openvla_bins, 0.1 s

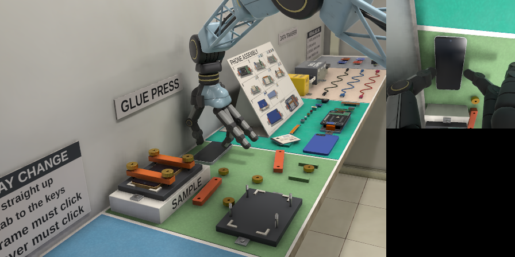R 59 34 1221, 7 94 33, 88 10 -47, 60, tips 0 -44 176, 30 122 159, 0 40 178, -30 122 159. Base. Camera 1334, -7 -94 -34

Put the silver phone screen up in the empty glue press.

128 132 130 128 128 128 102 128 128 128 128 128 128 128 128 128 128 128 128 128 128 128
